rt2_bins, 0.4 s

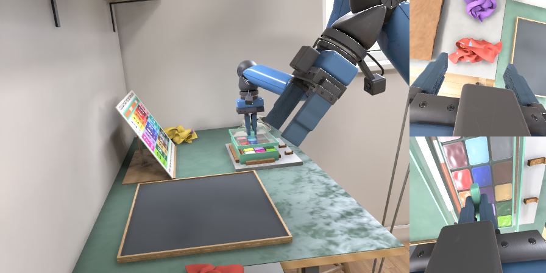R 244 -646 99, 1 0 -100, -98 21 -1, 11. L 495 131 313, 63 -13 -77, -20 -98 0, 94. Camera 750 650 457, -24 -94 -25, -96 27 -10

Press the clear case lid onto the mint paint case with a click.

0 124 123 122 128 128 128 254 128 128 128 128 128 128 0
